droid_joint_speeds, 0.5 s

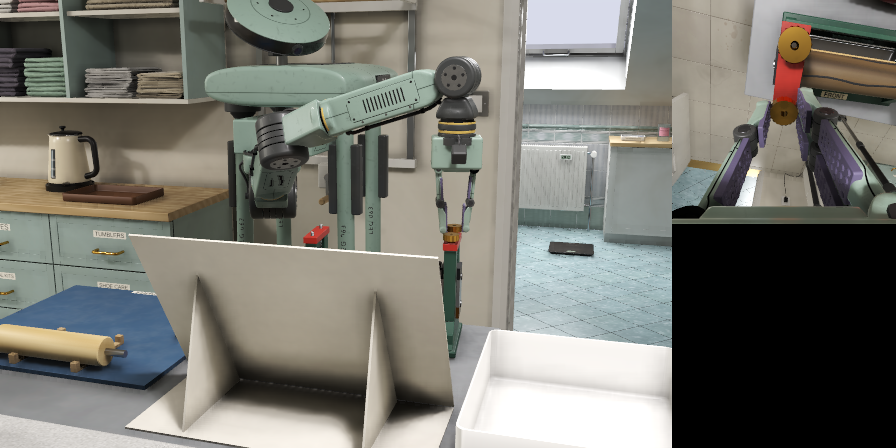R joints -22 116 -83 62 -69 108 75, 547 491 1075, 0 0 -100, 24 -97 0, 25. Torso joints 618. Base. Camera 1814 731 1358, -92 -33 -22, -34 94 -1

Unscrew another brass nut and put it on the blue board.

[-0.02, -0.10, 0.16, 0.00, -0.16, 0.10, -2.15, 0.82, 0.000, 0.000, 0.000, 0.000]
